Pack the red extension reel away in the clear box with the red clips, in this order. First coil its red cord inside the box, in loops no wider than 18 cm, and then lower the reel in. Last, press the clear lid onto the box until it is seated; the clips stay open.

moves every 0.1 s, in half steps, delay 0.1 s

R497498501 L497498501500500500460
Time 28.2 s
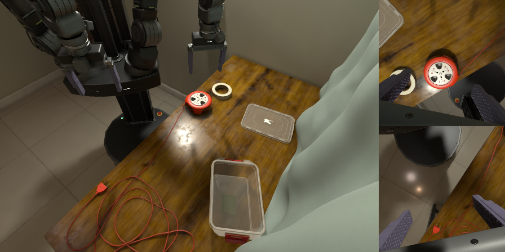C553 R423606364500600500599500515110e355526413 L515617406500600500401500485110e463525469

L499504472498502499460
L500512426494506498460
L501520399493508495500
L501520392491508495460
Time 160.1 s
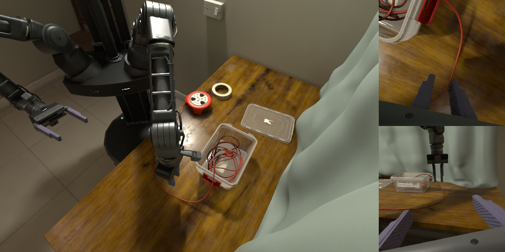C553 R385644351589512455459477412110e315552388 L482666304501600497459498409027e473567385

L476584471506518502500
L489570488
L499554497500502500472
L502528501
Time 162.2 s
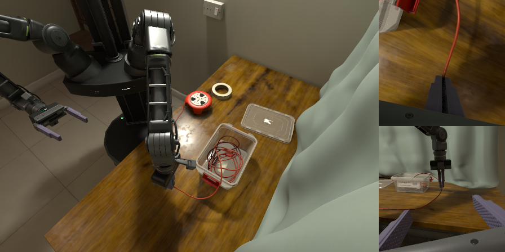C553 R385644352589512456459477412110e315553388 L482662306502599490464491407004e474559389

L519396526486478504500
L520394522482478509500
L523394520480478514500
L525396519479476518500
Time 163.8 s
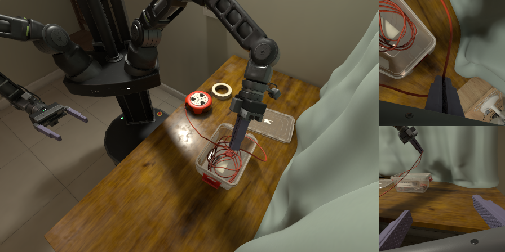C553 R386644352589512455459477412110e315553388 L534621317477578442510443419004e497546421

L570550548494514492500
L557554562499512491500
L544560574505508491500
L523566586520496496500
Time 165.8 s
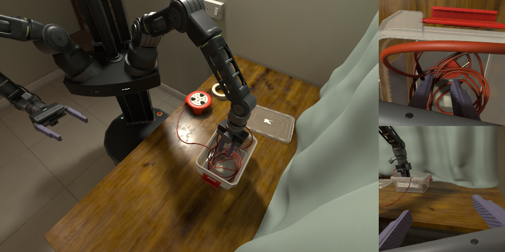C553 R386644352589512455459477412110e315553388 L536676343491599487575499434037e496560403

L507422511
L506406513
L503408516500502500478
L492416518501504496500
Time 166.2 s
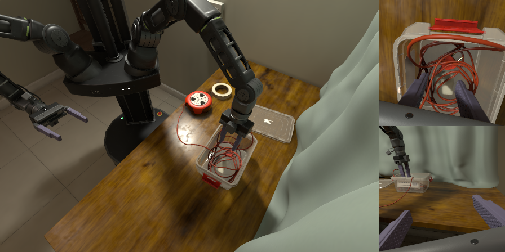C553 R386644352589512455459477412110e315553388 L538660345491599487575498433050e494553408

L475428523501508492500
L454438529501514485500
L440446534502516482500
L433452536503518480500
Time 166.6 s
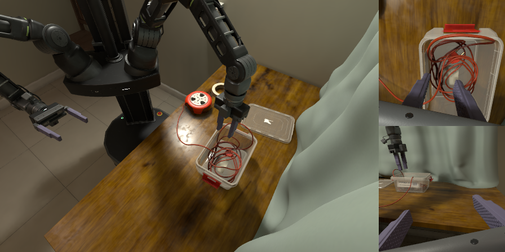C553 R386644352589512455459477412110e315553388 L531645350498599487569492428038e487541417

L435458535505518480500
L461474522504512489500
L487490508
hold
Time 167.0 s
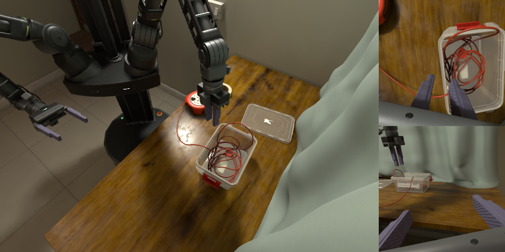C553 R385644352589512455459477412110e315553388 L520638356508599488560486421028e481532431

hold
L530494512492532499500
L560490521485566501500
L573490527481578500500
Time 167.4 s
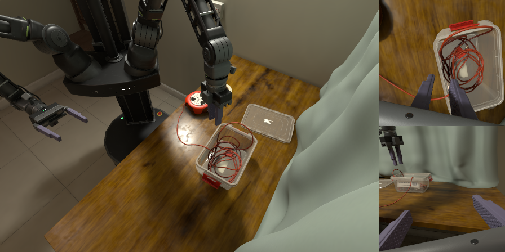C553 R385644352589512456459477412110e315553388 L526637358504598482539482410028e483532434

L574490524478578497500
L576494524475578493500
L576502524474578491500
L568520517471572492500
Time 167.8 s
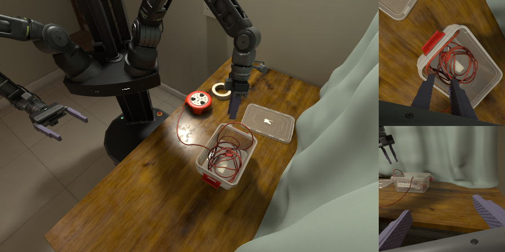C553 R385644352589512455459477412110e315553388 L543636363493594466483465408028e490535435

L557536507469564498500
L540548499475546500500
L524552491483528500500
L503548484491514501500
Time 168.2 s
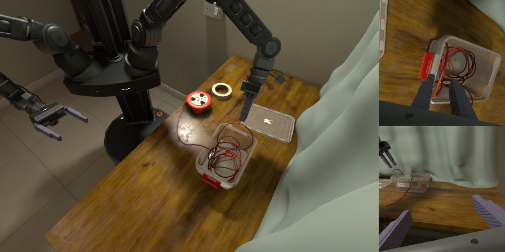C553 R386644351589512455459477412110e315553388 L552645363480587455454451426028e500544430

L493540483496504499472
L493522489
L495504496
L497498501500500500500
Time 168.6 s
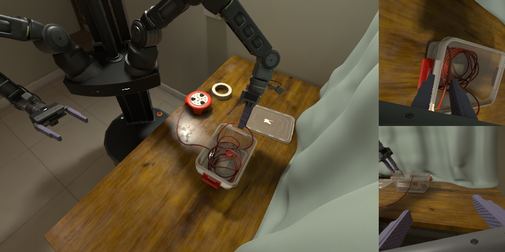C553 R386644352589512455459477412110e315553388 L552652360478586454451449429020e504550427

hold
L499498502
hold
hold
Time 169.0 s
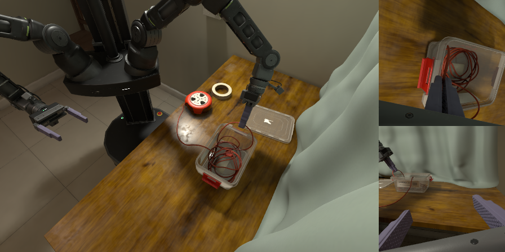C553 R386644352589512455459477412110e315553388 L552652360478586454451449429004e504550427

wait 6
L491478476510498491500
L483460452520498479500
L480456440524498474500
L480464440521496476500
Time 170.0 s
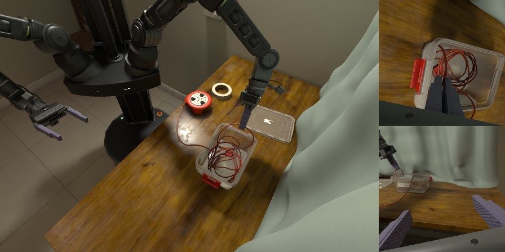C553 R386644351589512455459477412110e315553388 L550647353486591462448461424004e497545423

L480474436519496477500
L477488433518496479500
L475504430517494481500
L475514430517494481500
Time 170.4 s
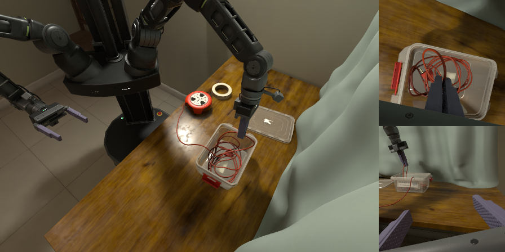C553 R386644352589512455459477412110e315553388 L546643338503597476446481418004e489547411

L473526438516496484500
L470536445514498490500
L471546454510498495500
L471552462510498497500
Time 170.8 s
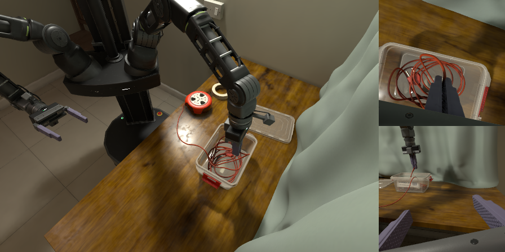C553 R385644351589512455459477412110e315553388 L540648326512598487447495415004e485554400

L471556473509500499500
L474560483508500501500
L480562491506500502500
L482562496505500504500
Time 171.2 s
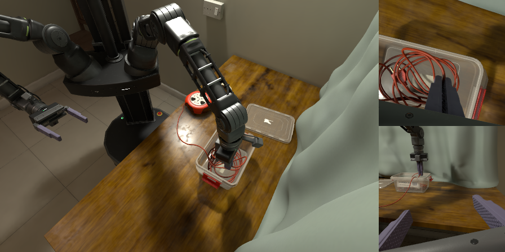C553 R385644352589512455459477412110e315552388 L534663319513599495448503415004e482567389

L485560501504500506500
L486558504505500504500
L490534503
L495510502500500500523
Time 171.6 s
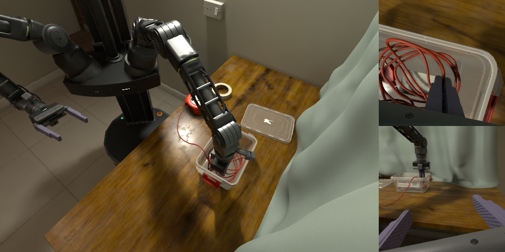C553 R386644352589512455459477412110e315552388 L531675319510599499447504415004e483574386

hold
hold
hold
hold
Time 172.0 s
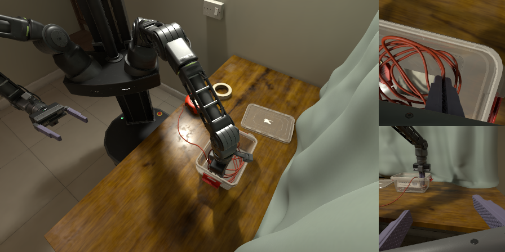C553 R385644352589512455459477412110e315553388 L530676319510599499447504415008e483574386

hold
hold
hold
hold
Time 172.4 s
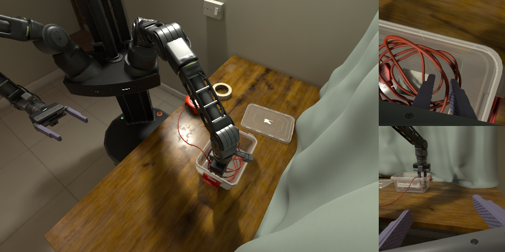C553 R385644352589512455459477412110e315553388 L530676319510599499447504415027e483574386

hold
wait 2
L499490502
L497456503
L492418504
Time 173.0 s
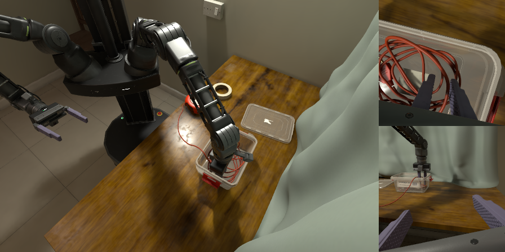C553 R386644351589512455459477412110e315553388 L530674319510599499447504415027e483574386

L488402504
L489404509500496500500
L488418528497480501500
L485434550493460502500
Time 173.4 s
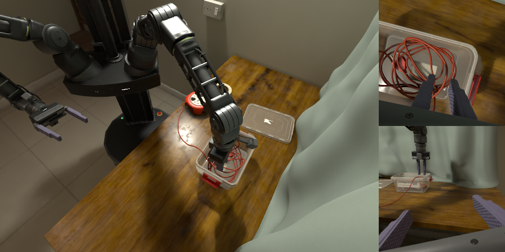C553 R385644352589512455459477412110e315553388 L528654320511599498450504413027e480563390

L481450572488442504500
L480462588487432506500
L481468593487428506500
L479468592487426506500
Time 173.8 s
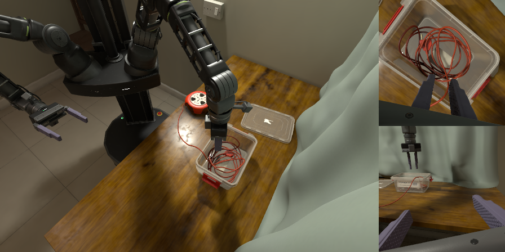C553 R385644352589512456459477412110e315553388 L524644336509599493493494400027e476545404

L479468592489426509500
L483470587490430509500
L489482556494456506500e493474551
Le494492513
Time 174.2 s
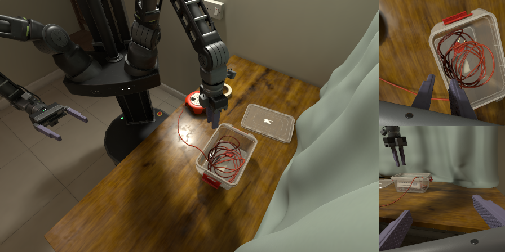C553 R385644352589512456459477412110e315553388 L520638355508599488544486411027e474532423

hold
hold
hold
hold
L531512502508512496507
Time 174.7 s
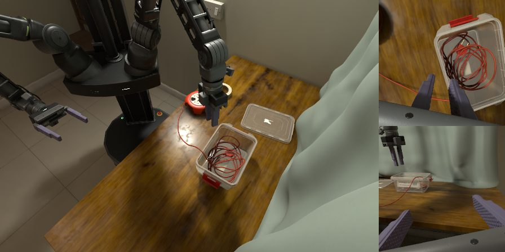C553 R386644352589512455459477412110e315553388 L520638355508599489546486412027e473531425

L561528502517524493500
L573536502519530494500
L569538503519530494500
L549546504512522496500
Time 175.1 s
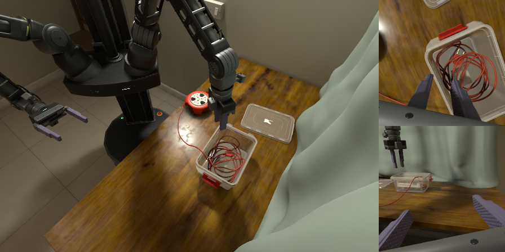C553 R385644351589512455459477412110e315553388 L530643355510599497532494405034e475536415

L527552503507512498500
L511532504
L503510503
hold
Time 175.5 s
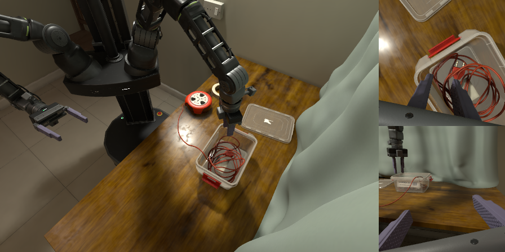C553 R386644352589512455459477412110e315553388 L538653356512599503521501402034e478543406

hold
L494526504503500503500
L491552507506500506500
L493560508510500508500
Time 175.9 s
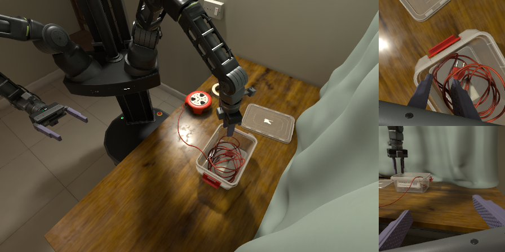C553 R385644352589512455459477412110e315553388 L537657356510599505521503402034e480546404

L498556506509500510500
L499550504507500509500
L499546502504500506500
L500542500503500503500
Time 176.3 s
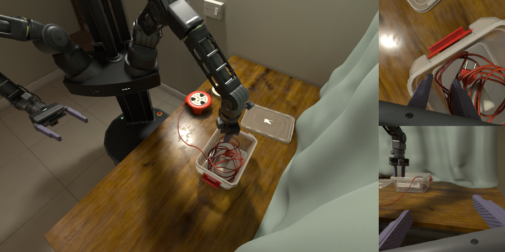C553 R386644351589512455459477412110e315553388 L537668357504599511521510403034e483553398

L500538500503500503500
L500534500503500503500
L500532500503500503500
L498530499
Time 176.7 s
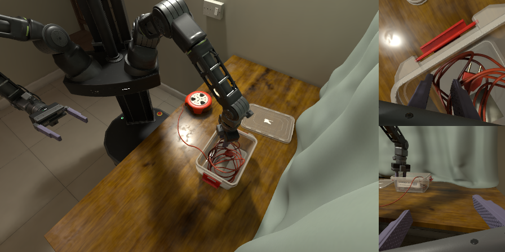C553 R385644352589512455459477412110e315553388 L537677357502599514521514403034e485561394

L500526500
L499520502
L499518502502500501500
hold
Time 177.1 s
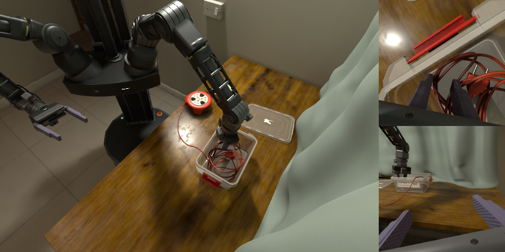C553 R385644352589512455459477412110e315553388 L537680356501599514520514403033e486563393

hold
L499506504502500501490
L498498506502500501490
L497498509502500501490
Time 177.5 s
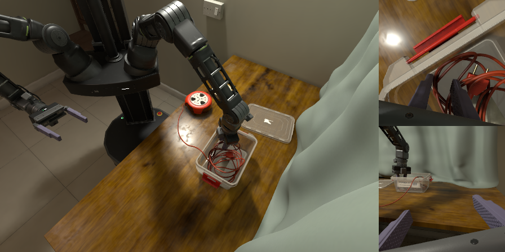C553 R385644352589512455459477412110e315553388 L537679356501599514520514403033e486563393

L495500513500500500500
L496500511498500499493
hold
L501500503
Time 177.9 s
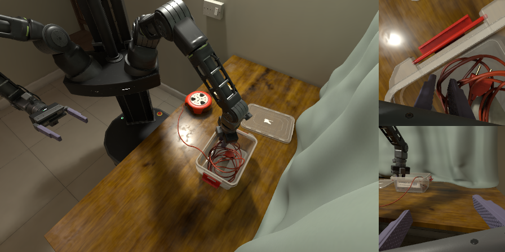C553 R386644352589512455459477412110e315553388 L536680358501599514520514403023e486561394

L502506501
L500508500
L499508502
hold
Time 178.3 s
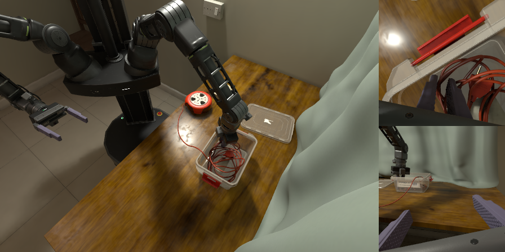C553 R386644352589512455459477412110e315552388 L537681358501599514520514403018e486562394

hold
hold
L499502502500500500491
L499502502500500500491
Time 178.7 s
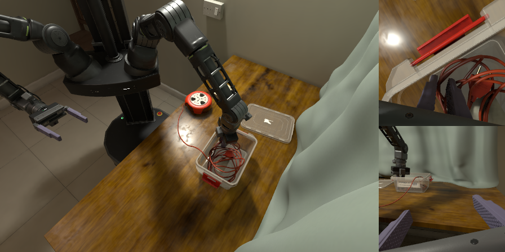C553 R385644352589512455459477412110e315553388 L537681358501599514520513403018e486562394

L499502502500500500491
hold
L499502504500500500494
hold
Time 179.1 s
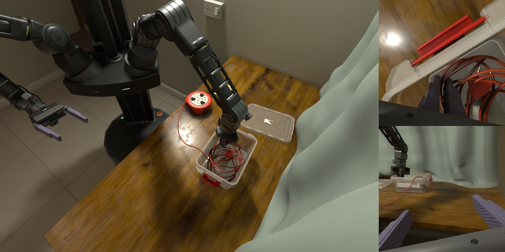C553 R385644352589512455459477412110e315553388 L537681358501599513520513403008e486562394

hold
hold
hold
L501496492500500500490
L500494481
